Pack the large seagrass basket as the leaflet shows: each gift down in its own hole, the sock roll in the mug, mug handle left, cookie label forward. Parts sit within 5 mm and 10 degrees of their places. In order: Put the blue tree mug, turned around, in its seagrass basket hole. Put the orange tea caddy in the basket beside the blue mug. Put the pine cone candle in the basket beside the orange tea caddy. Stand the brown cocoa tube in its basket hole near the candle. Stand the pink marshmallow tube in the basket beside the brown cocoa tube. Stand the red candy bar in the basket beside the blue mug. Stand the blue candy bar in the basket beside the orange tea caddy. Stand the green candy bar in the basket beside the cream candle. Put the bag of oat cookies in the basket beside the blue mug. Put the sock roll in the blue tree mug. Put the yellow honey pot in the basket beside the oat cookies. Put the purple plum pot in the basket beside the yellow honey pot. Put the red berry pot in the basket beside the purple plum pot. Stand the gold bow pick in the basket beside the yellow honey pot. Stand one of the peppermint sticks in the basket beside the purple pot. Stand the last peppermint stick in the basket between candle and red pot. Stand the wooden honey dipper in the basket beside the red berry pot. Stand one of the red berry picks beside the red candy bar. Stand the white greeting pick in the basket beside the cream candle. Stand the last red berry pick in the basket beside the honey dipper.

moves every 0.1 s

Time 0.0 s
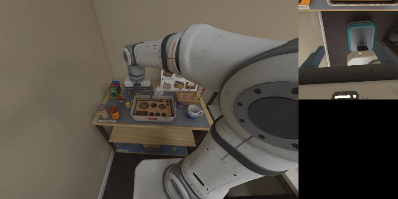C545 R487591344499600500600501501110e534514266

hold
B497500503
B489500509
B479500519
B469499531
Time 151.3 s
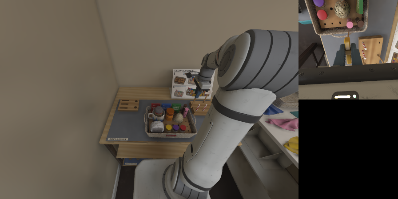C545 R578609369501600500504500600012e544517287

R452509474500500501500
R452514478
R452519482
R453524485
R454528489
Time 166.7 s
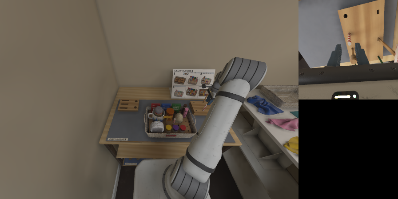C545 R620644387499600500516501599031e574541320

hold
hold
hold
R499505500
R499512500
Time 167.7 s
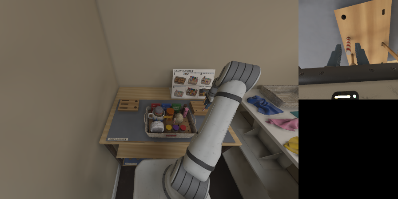C545 R620656387500600500516500599031e577546324

hold
hold
R500499499500500500469
hold
hold
R500500500
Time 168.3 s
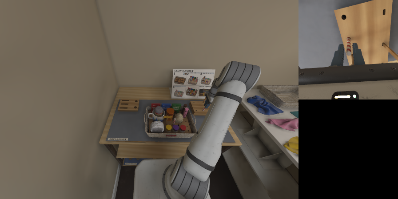C545 R620656387500600500516500599019e577546324

hold
hold
hold
hold
R500493500
R500484500
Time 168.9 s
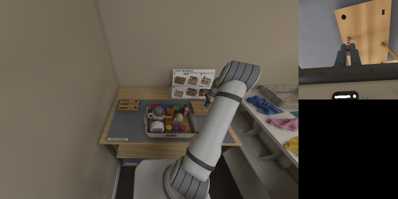C545 R620654387500600500516500599009e577545324

R500475500
R500470500
R500472500
R498475499
R491477494
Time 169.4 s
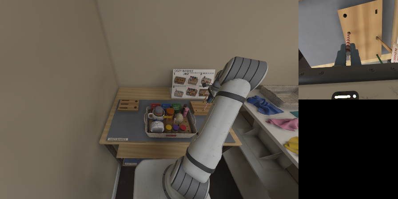C545 R620640387500600500516500599009e574540320

R481475489
R469474481
R459474476
R454477473
R453480472
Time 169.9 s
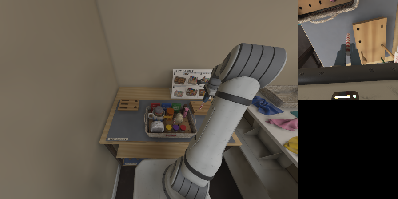C545 R600628376500600500516500599009e561527307

R452483472
R451485471
R450487471
R450490471
R450495471
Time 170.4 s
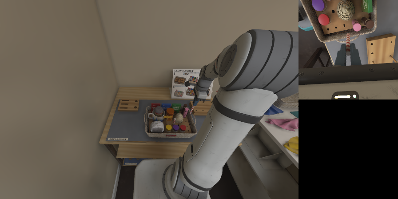C545 R574621361500600500516500599009e546517289

R451499471
R457505475
R467512480
R481521489
R493527497
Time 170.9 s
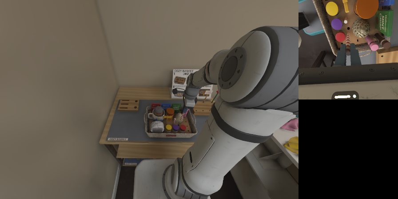C544 R558626352500600500516500599009e539515278

R499531500
R500531500
R499525500
R499518500
R500510500
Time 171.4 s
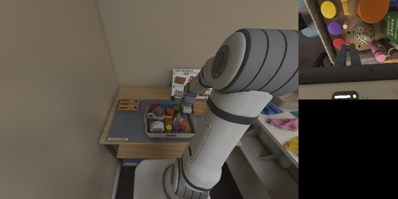C545 R557641352500600500516500599009e541517288

hold
hold
hold
R500503500
R501506501
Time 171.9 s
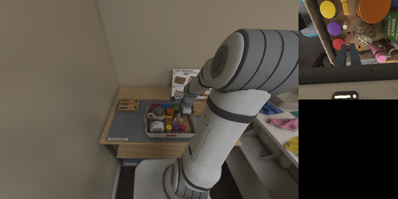C545 R557641352500600500516500599009e542517289

R501507501
R500507500
R500507500
R500506500
hold
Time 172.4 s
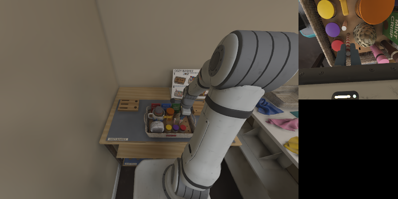C545 R557645352500600500516500599009e542518292

R500501500
hold
hold
R500504500
R500509500
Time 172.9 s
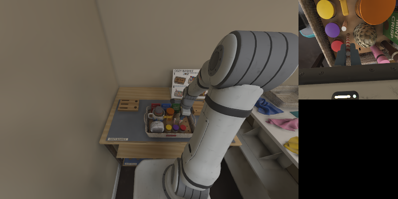C545 R557647352500600500516500599009e543518293

R500513500
R500514500
R500513499
R500510500
R500507500
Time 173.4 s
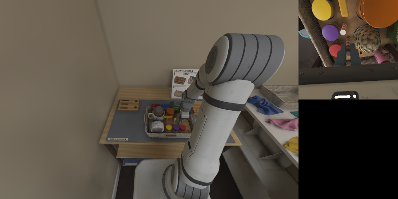C545 R557653352500600500516500599009e544520298

R500504500501500500510
hold
hold
hold
hold
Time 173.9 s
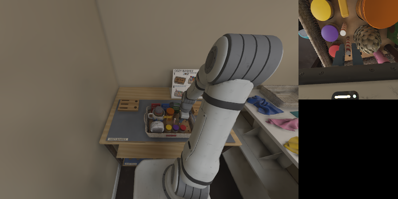C545 R557654352500600501516499599019e544521299

hold
hold
hold
hold
hold
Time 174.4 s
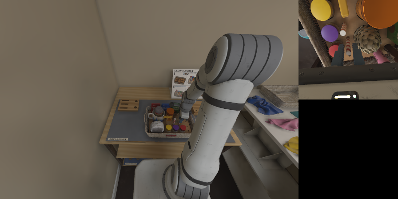C545 R557654352500600501516499599019e544521299

hold
hold
hold
hold
hold
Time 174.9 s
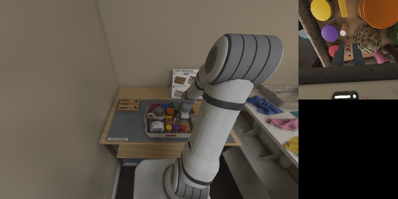C545 R557654352500600501516499599019e544521299

R500494500
R500487500
R500480499
R503476501500500500525
R513476506
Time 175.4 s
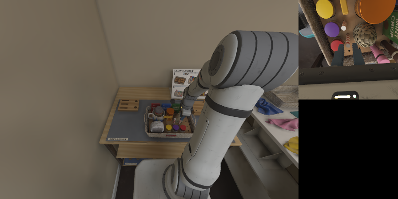C545 R558646352500600501516499599019e543518293

R524479512
R536484517
R544489520
R548493522
R549495522
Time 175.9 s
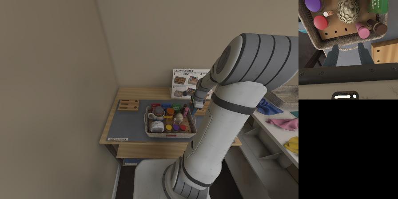C545 R579638362499600501516500599044e549520296

R549497522
R549499522
R549500523500501499500
R549501523
R548502522500500499500
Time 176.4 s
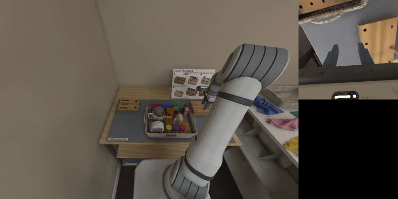C545 R606637373500600500517500599044e562528307

R548503522
R549505522
R548507522
R544509520
R538511518
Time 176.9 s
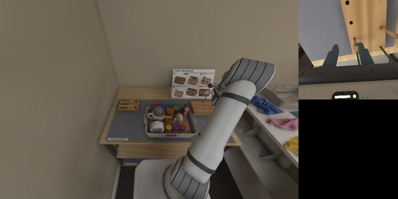C545 R628640383500600500517500599044e577541318

R526512512
R514511506
R504505502
R501501501
R500500500
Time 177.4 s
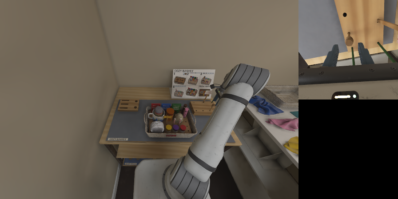C545 R636644386500600500517500599044e583547321

hold
R500500500
R499505501
R498512502
R498520502
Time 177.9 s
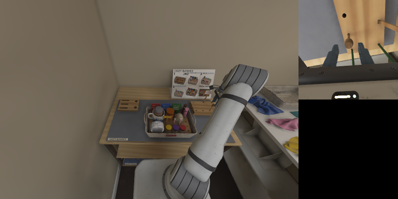C545 R635648387500600500517499599044e583548322

R499523501
R499522500
R499516500
R500508500
hold
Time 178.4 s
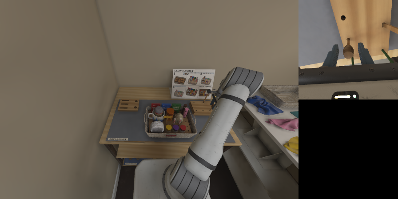C545 R635656387500600500517500599044e584552325

R500500500
R500500500500500500460
R500500500500500500460
R500500500500500500460
hold
R500499500500500500465
hold
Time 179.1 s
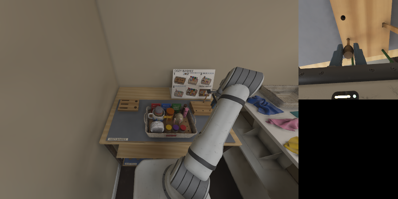C545 R635656387500600500517500599023e585552325

hold
hold
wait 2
R500493499
R500485499
R500476500
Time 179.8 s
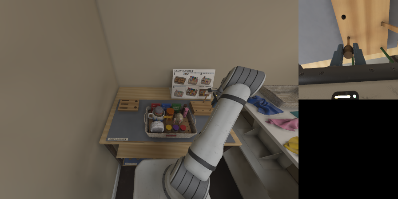C545 R635652387500600500517500599022e584550324

R500471500
R499472500
R498476499
R492479494
R484481487
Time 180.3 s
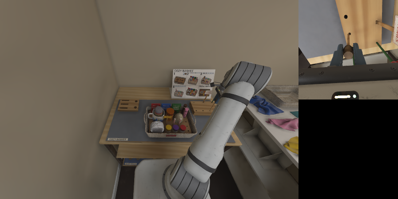C545 R633639385500600501517499599022e580544320

R472481478
R463481470
R458482466
R457483465
R457485466
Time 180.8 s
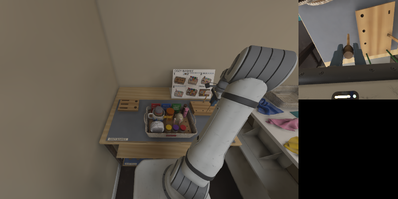C545 R612630370501600501517499599022e566528306

R457487466
R456488465
R456489465
R455492465
R455497465
